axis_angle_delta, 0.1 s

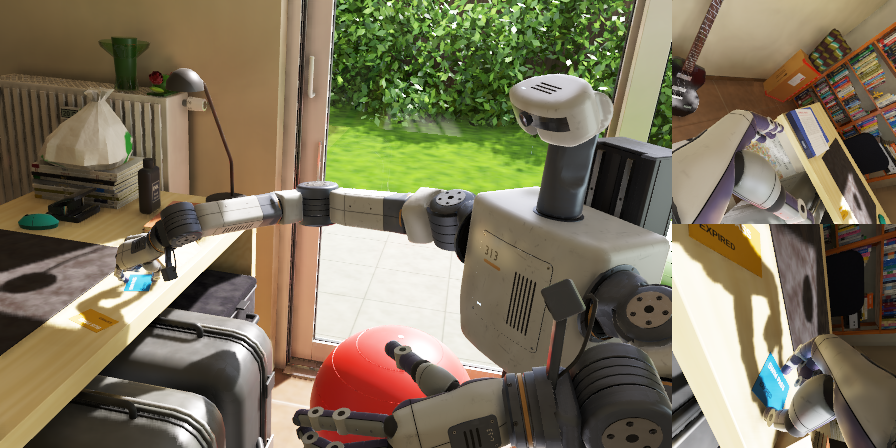R 601 -630 14, -20 -54 -82, 94 -34 -1, 29, tips 15 16 125, 15 77 125, 6 44 74, -10 40 66, -21 39 60. L 578 261 307, 25 -95 -18, -93 -29 25, 96, tips 15 12 123, 21 -106 124, 4 -106 125, -13 -107 122, -28 -104 102. Base. Camera 836 668 643, -46 -82 -35, -88 47 7

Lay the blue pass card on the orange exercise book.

right position: 0.0 0.0 -0.7; gripper: 3.0; thumb: 0.0 0.0 0.0; index: 0.0 0.0 0.0; middle: 0.0 0.1 0.0; ring: 0.0 0.0 0.1; little: 0.0 0.0 0.1
base: 0.0 0.0 0.0
